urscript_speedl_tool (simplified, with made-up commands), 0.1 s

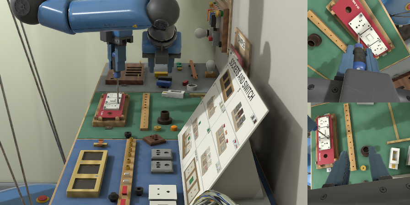R 21 329 1207, 0 75 67, 100 1 0, 37. L -105 362 1330, 0 100 0, -65 0 76, 22. Base. Camera 510, 0 34 94, 100 -1 0

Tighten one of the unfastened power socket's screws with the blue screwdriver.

right: speedl(in_tool([0.000, 0.000, 0.000, 0.00, 0.00, 0.00]), a=5)
right: rq_move(155)
left: speedl(in_tool([-0.003, 0.000, -0.005, 0.00, -0.01, 1.10]), a=5)
left: rq_move(254)
set_base([0.000, 0.000, 0.00])
